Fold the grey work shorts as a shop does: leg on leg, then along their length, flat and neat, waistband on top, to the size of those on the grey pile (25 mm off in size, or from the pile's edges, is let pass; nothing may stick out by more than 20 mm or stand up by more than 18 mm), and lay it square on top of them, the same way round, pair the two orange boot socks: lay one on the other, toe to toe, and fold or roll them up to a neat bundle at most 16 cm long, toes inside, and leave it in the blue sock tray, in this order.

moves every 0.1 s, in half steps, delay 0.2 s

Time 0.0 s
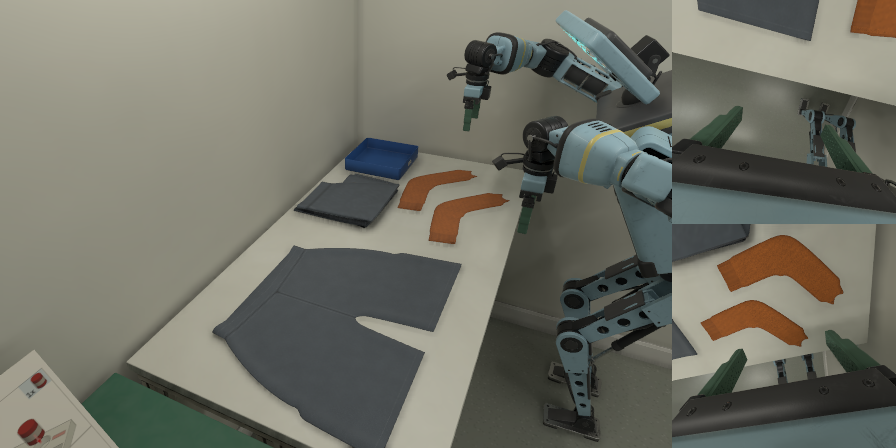C533 R611642615500600500544500590110e677601651 L617657493501600501544499590110e657603427

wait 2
L500502500502500500500
L500506502504498499500
L498508502506496497500e497518494
L499512504508496497500e493528493
L497514506510496497500e493534491
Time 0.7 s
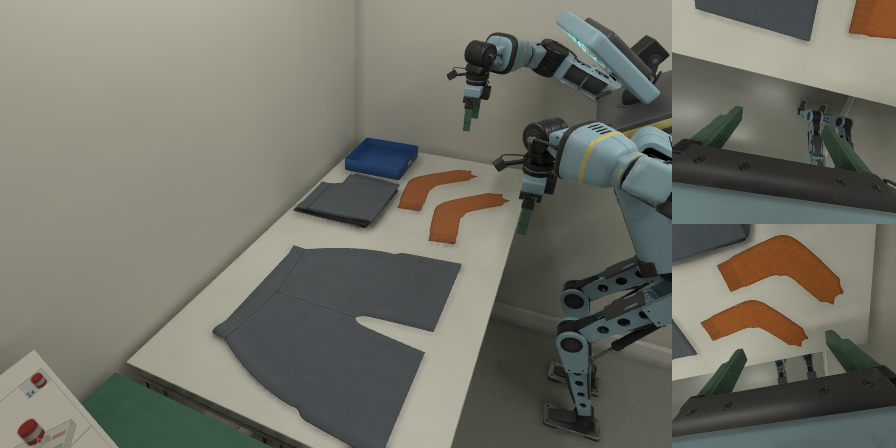C533 R611642615500600500544500590110e677601651 L616658493501600503542497591110e657605426

L497518510512496496500e492540489
L498520516514496496500e489546491
L497522523515496494500e483550494
L496526529517498494500e479556497
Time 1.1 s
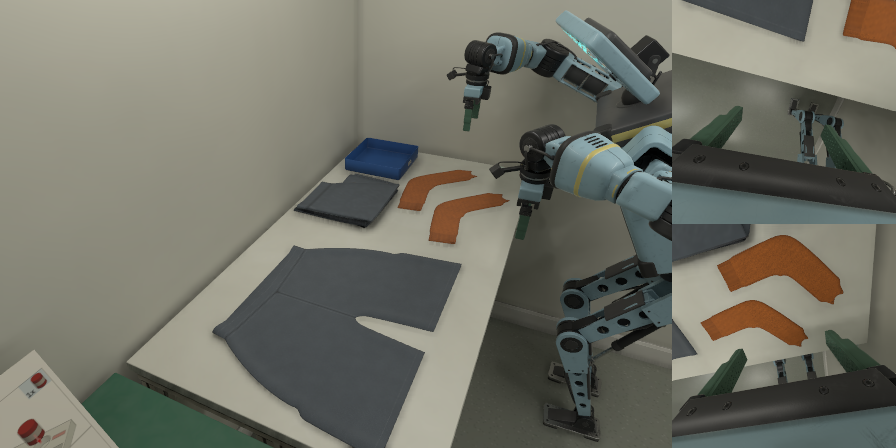C533 R611642615500600500544500590110e677601651 L616661496504599512539488591110e656614424

L497526535517500494500e474560501
L498526543515502492500e467560507
L501524550515504492500e458556516
L502522558515506492500e457554522
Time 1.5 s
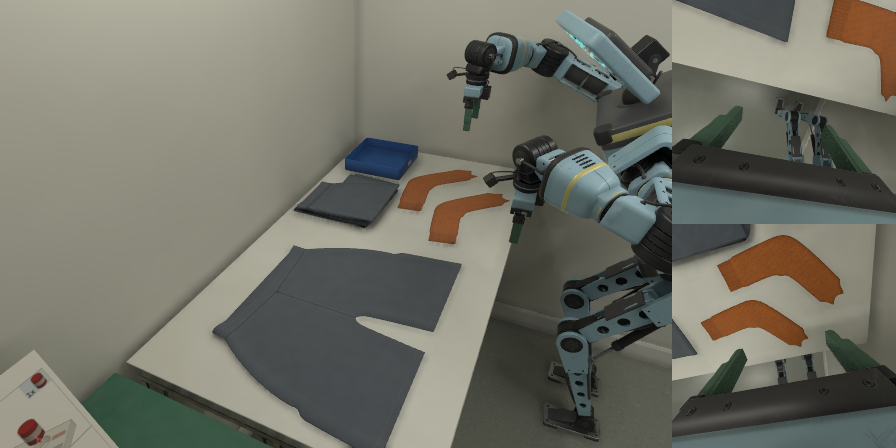C533 R611642615500600500544500590110e677601651 L615667503509597524538474589110e650627424

Re502498500 L503520566513508492500e450550531
L506518572509510495500e444542536
L508512578508514497500e438536549
L513510579506516497500e438526553
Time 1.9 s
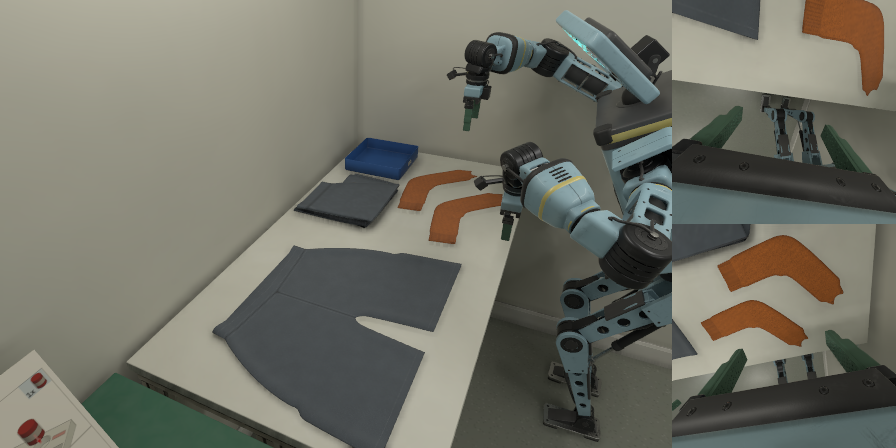C533 R611642615500600500544500590110e677601651 L616671517516593532541464584110e639637431

L514508577504516497500e441514556
L516506575500518500500e440504563
L517502568496518503500e443492568
L521502566493518505500e446484566
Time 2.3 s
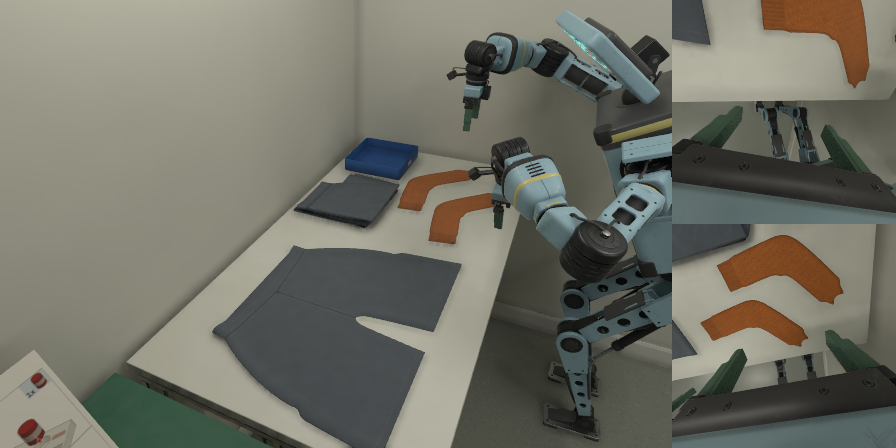C533 R611642615500600500544500590110e677601651 L619673533522592532551462577110e626641443

L520502560491518509500e452474565
L517502550489516512500e459466568
L514500543487514512500e466458561
L513502537487512512500e472456562
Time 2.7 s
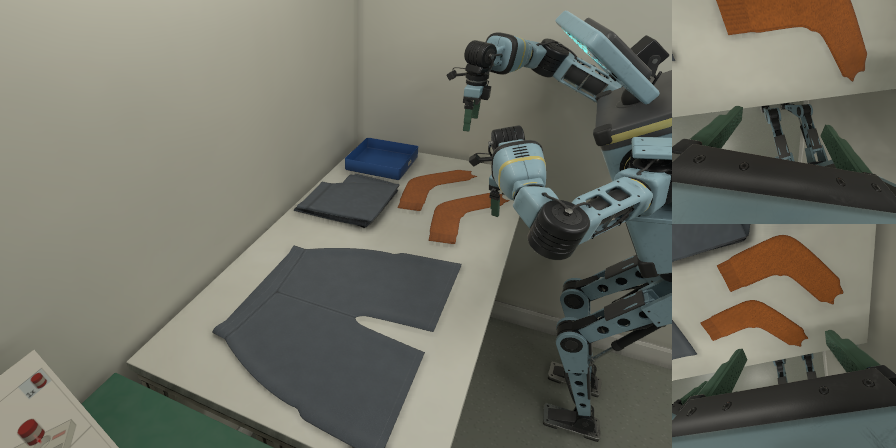C533 R611642615500600500544500590110e677601651 L624674546520595522563470572110e615636458

L510502531488512514500e479454553
L507502523486510514500e483454551
L502500518488508514500e488456548
L502502514487506512500e493460539
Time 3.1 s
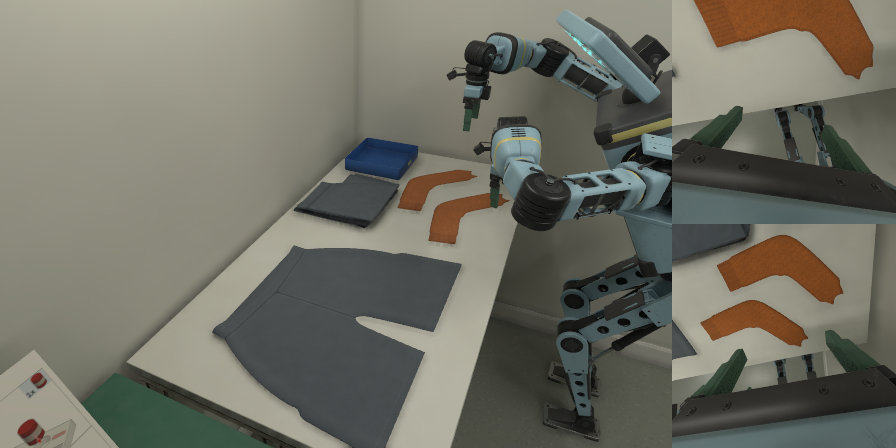C533 R611642615499600500544500590110e677601651 L626674553512599511571484568110e610626470

L499498510489506512500e496460533
L499502506491504511500e498472531
L497498506493502509500e499474520
L498502502495502507500
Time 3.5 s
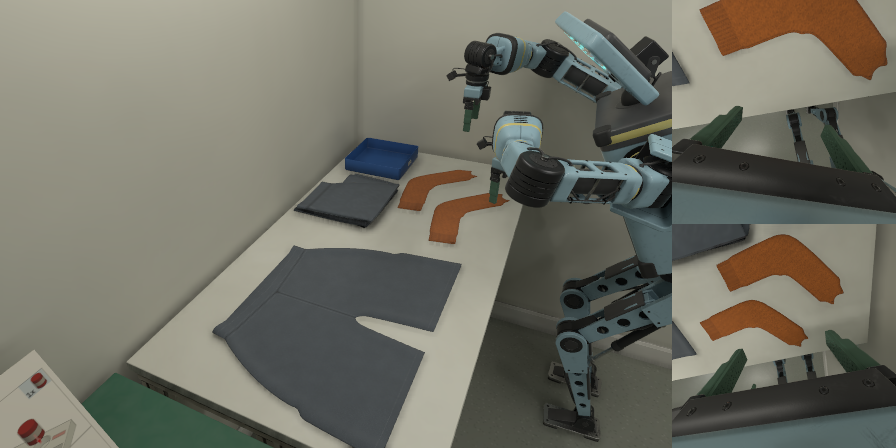C533 R611641615499600500544500590110e678601651 L626674556503600503575496566110e609618478

hold
hold
hold
B500501500
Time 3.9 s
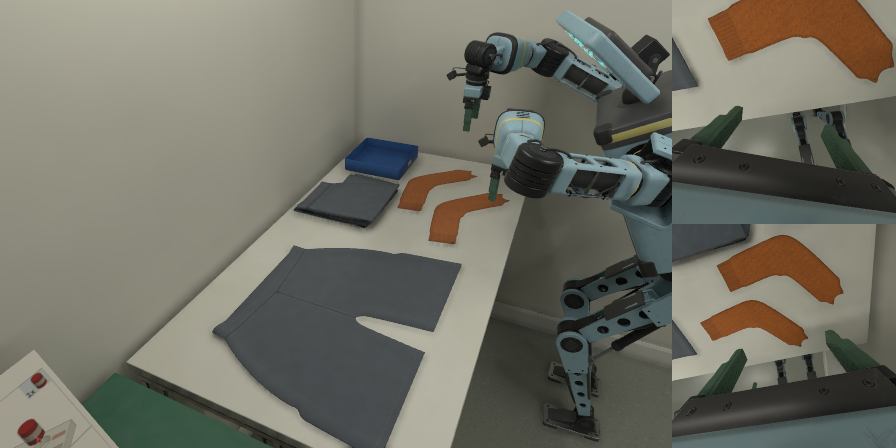C533 R611642615500600500544500590110e677601651 L626674556500600500576500565110e609616480

B501502500
B501505500
B502507500
B502509500
B503511500
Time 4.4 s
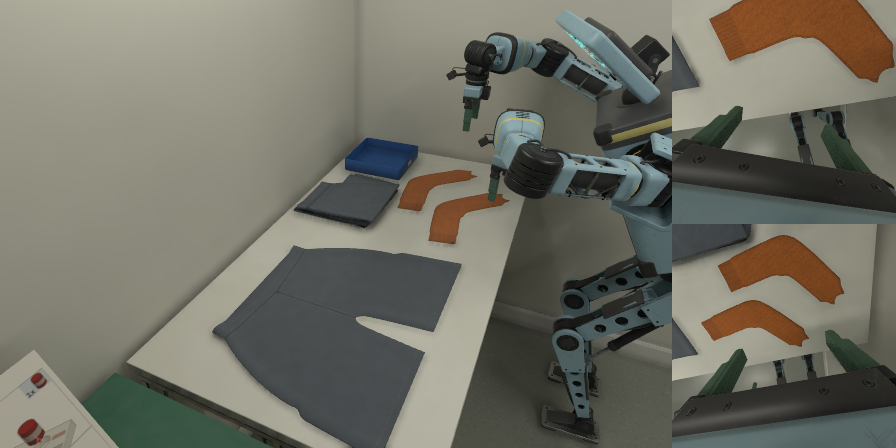C533 R610642614500600500544500590110e676601650 L625674555500600500576500565110e607616478

B503514500
L498500500 B504516500
B504517500
B505519500
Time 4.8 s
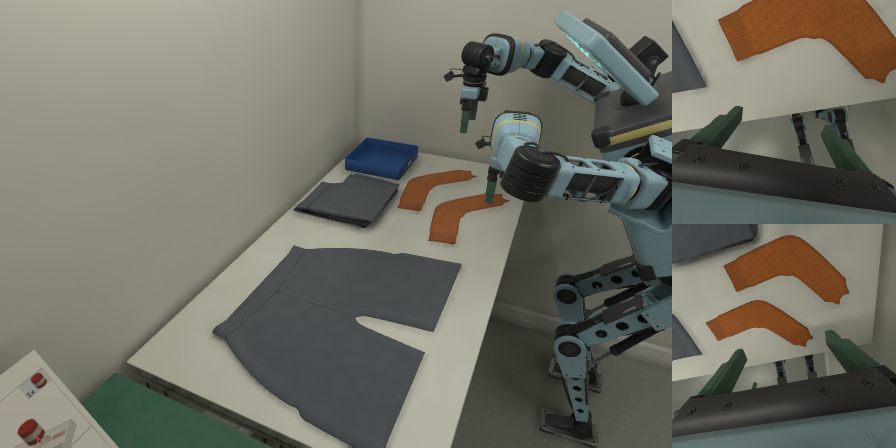C533 R607642610500600500544500590110e673601645 L622674551500600500576500565110e604616474

B505521500
B506523500
B506525500
B506526500
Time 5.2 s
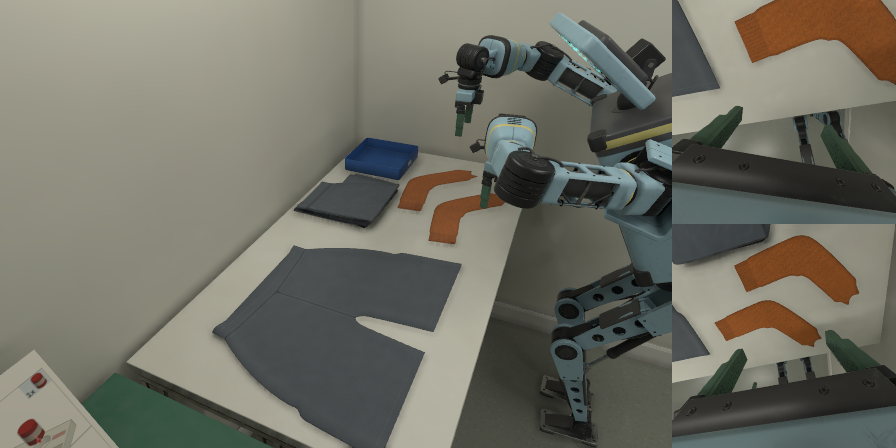C533 R601642603500600500544500590110e667601638 L616674544500600500576500565110e598616467

B507528500
B507530500
B508532500
B508532500
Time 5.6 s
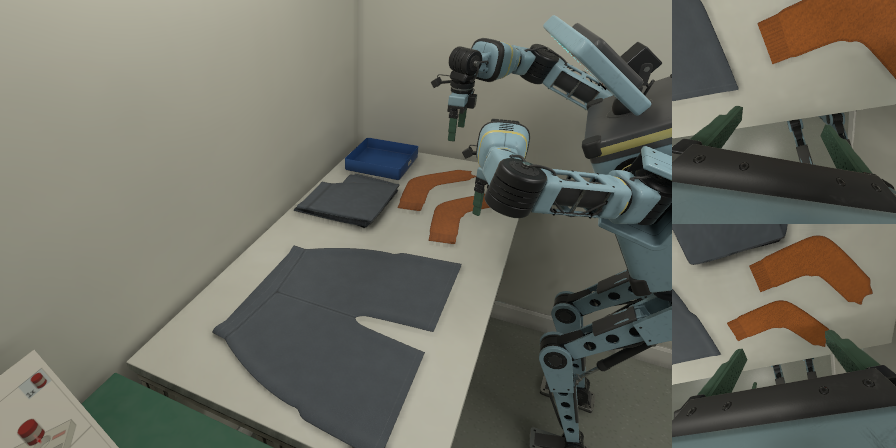C533 R593642594500600500544500590110e659601628 L608674535500600500576500565110e590616457

B508534500
B508535500
B509536500
B509536500
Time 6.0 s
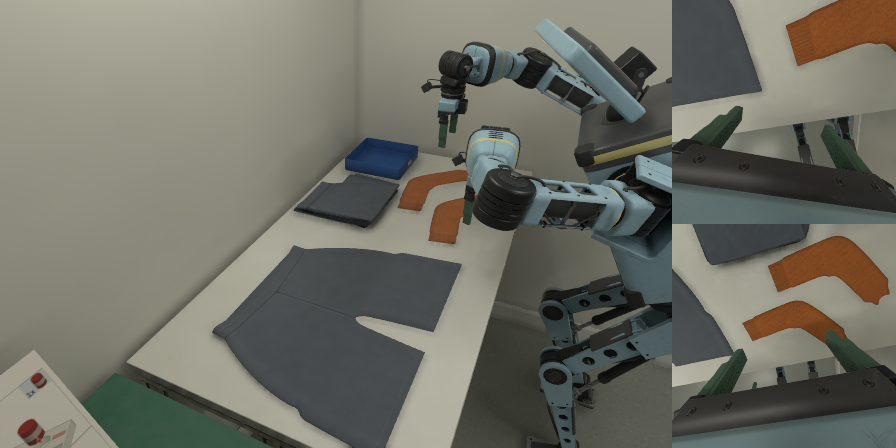C533 R584642582500600500544500590110e649601617 L599674524500600500576500565110e580616446

B510538500
B510539500
B510539500
B509539500
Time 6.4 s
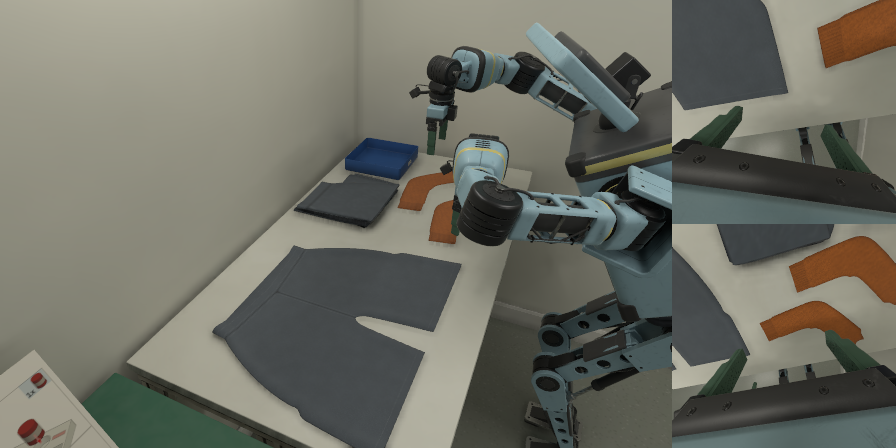C533 R573642570500600500544500590110e638601604 L588674511500600500576500565110e569616433

B509540500
B510540500
B510541500
B510541500
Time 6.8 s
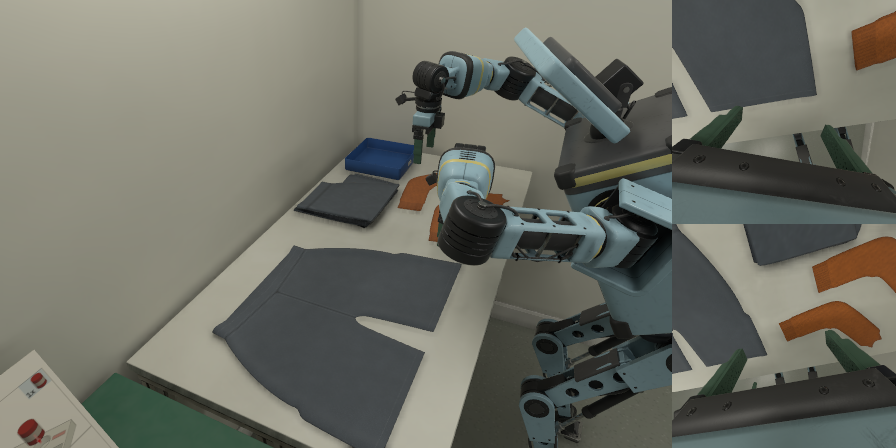C533 R562642556500600500544500590110e627601590 L577674497500600500576500565110e558616419

B510541500
B510541500
B510541500
B510540500
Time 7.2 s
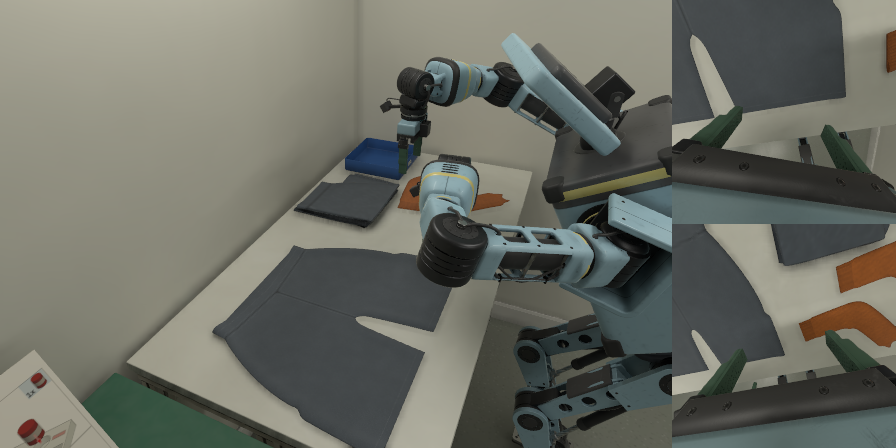C533 R550642542500600500544500590110e615601576 L565674483500600501576500565110e547616405

B510539500
L502500500498500500500 B510539500
L502500502 B509539500
B509537500
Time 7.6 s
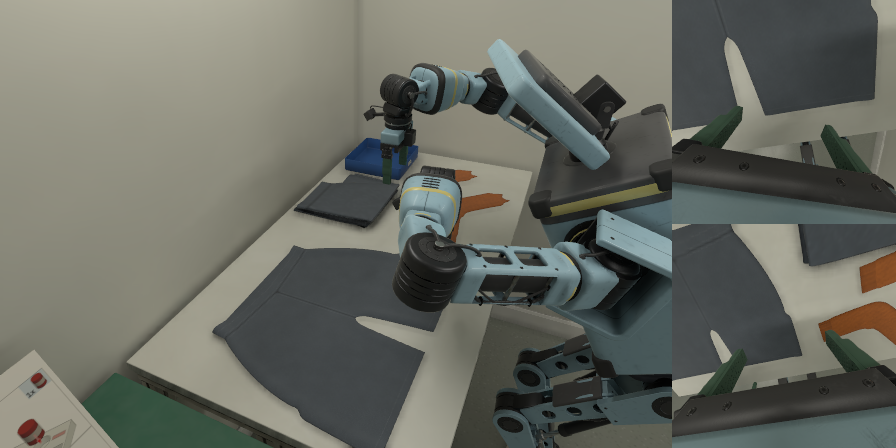C533 R539642528500600500544500590110e604601562 L554674469500600500576500565110e535616392

B509536500
B509535500
B508534500
B508533500
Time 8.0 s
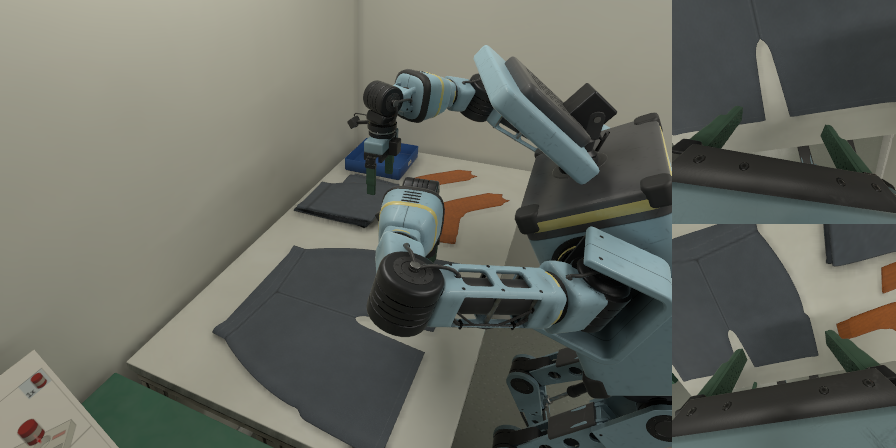C533 R528642515500600500544500590110e593601550 L543674457500600500576500565110e524616379

B508532500
B507530500
B507529501
B507527500
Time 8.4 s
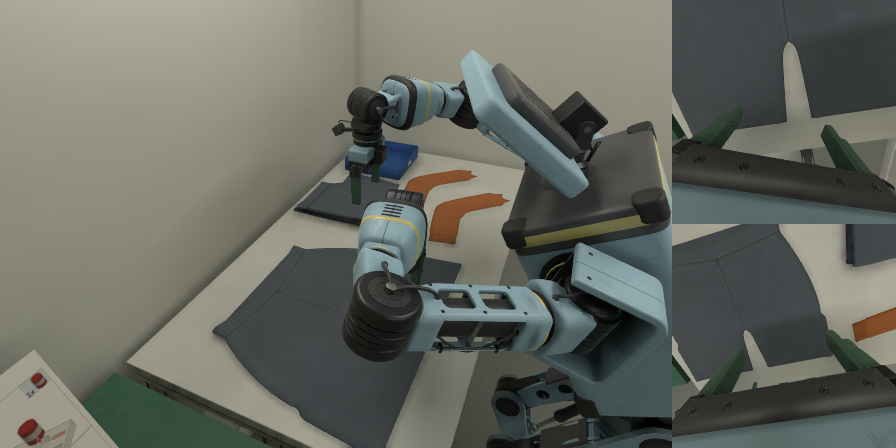C533 R519642504500600500544500590110e584601539 L534674445500600500576500565110e516616368

B506525500
B505523500
B505522500
B505520500
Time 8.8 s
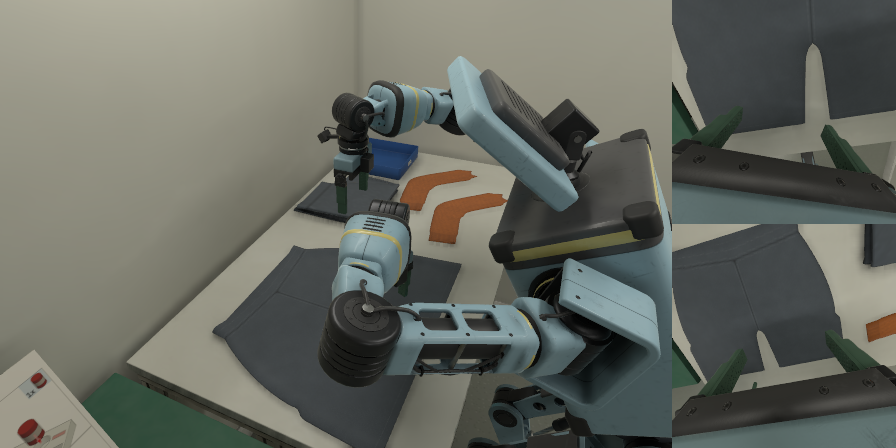C533 R511642495500600500544500590110e577601530 L526674436500600500576500565110e508616359

B505518500
B504516500
B503514500
B503512500
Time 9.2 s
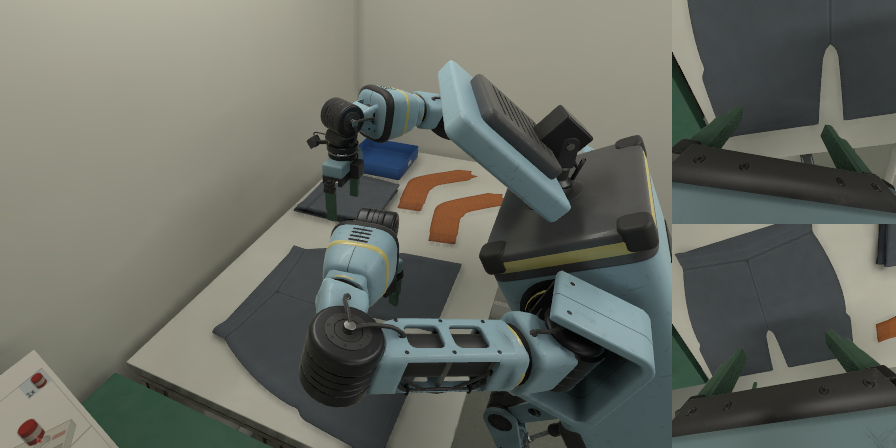C533 R506642488500600500544500590110e572601524 L521674429500600500576500565110e503616353

B503510500
B502507500
B501505500
B501503500
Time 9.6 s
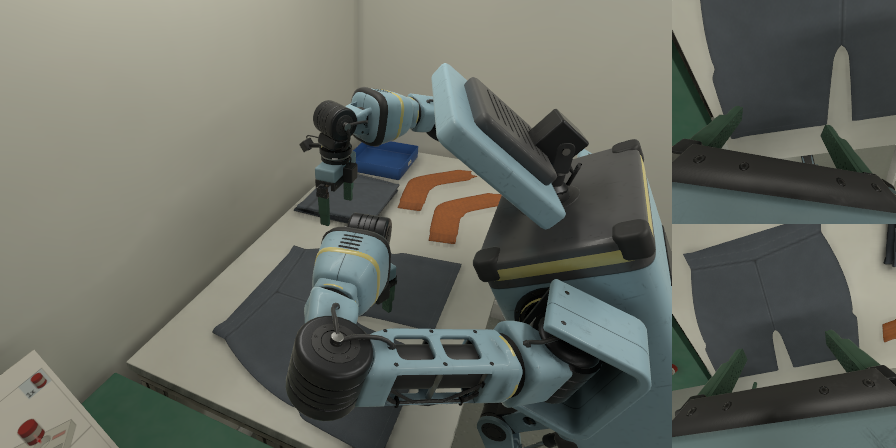C533 R502642484500600500544500590110e569601520 L517674425500600500576500565110e500616350

B500501501
B501500510
B503500525
B506501541
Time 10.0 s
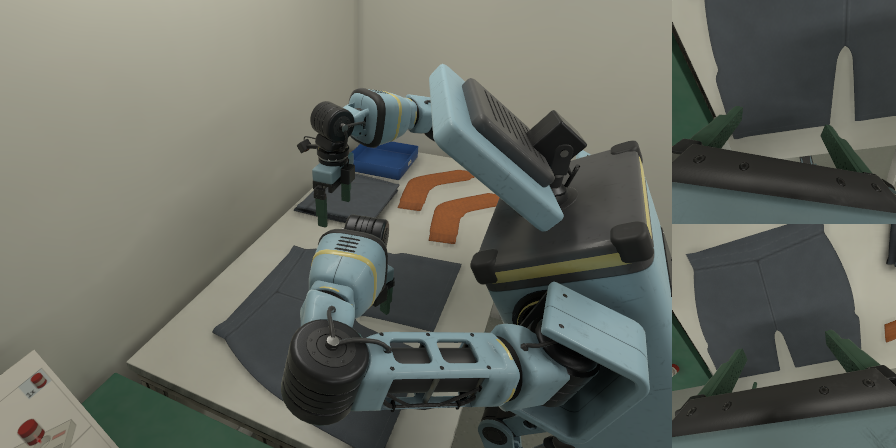C533 R501642483500600500543500590110e567601519 L517674424500600500575500566110e500616348

B507501555
B508501563
B509500568
B509500568
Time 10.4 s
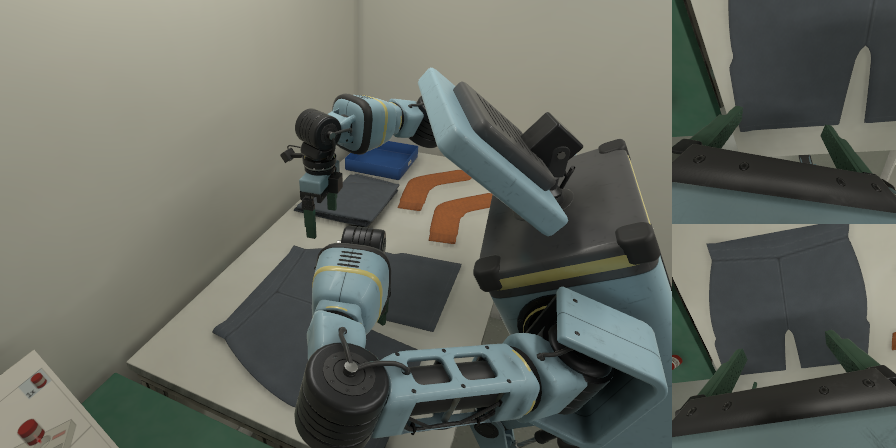C533 R491642467500600500531500595110e549601510 L514675411500600500566500575110e509616331

B508500564
B507501555
B506501543
B504500528
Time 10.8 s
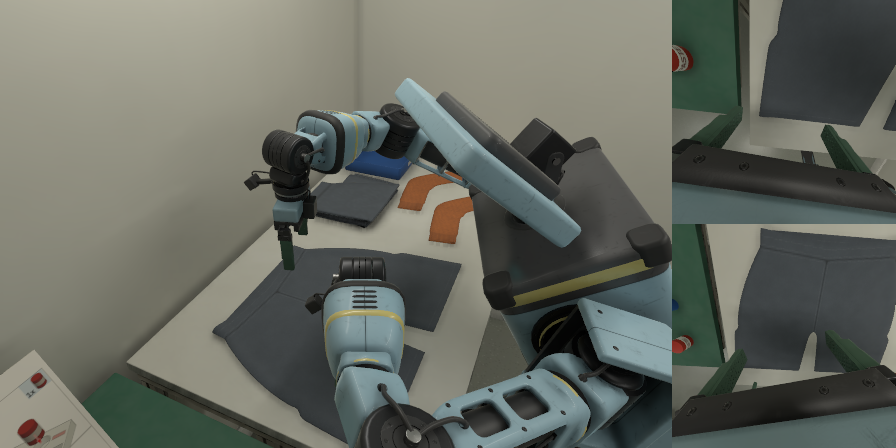C533 R480642442500600500511500599110e529601496 L514674391500600500550500587110e524616312

B501500511
hold
hold
hold
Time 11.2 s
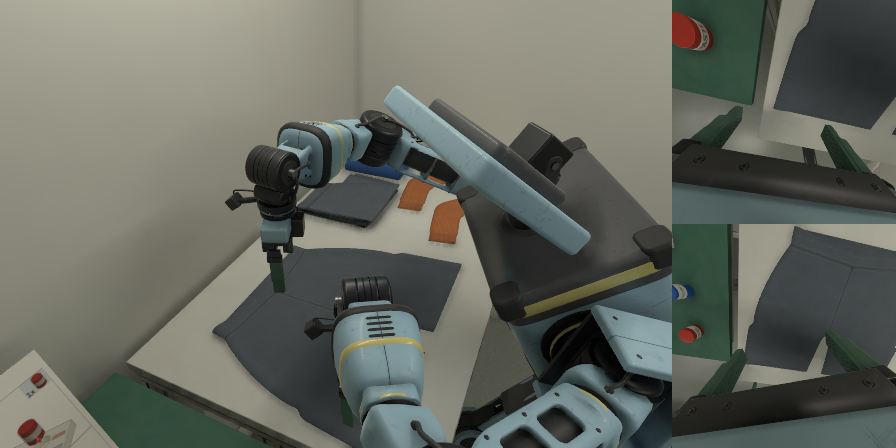C533 R477642432500600500505500600110e525601491 L515674384500600500544500590110e529616308

hold
hold
hold
R493506505500502502500
